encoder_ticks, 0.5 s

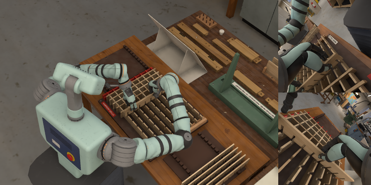R joints 64 37 -42 93 108 -88 6, 502 -35 103, -3 1 -100, 21 98 0, 1, tips 12 31 105, 17 45 106, 3 46 105. L joints 58 32 -41 118 113 -101 12, 354 -6 111, 0 0 -100, 20 98 0, 20, tips 13 -23 104, 17 -56 105, 4 -55 106. Torso joints 249. Base. Camera -418 -753 1585, 46 41 -78, 66 -75 0
2782,2471,1570,3111,3271,1041,2117,1,12,31,105,17,45,106,3,46,105,2709,2411,1583,3386,3331,898,2184,20,13,-23,104,17,-56,105,4,-55,106,249,0,0,2048

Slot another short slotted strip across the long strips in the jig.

2756,2460,1566,3104,3243,1060,2093,0,14,44,100,17,36,102,3,42,103,2664,2392,1582,3380,3291,894,2156,18,13,-24,104,17,-54,105,4,-53,105,249,0,0,2048
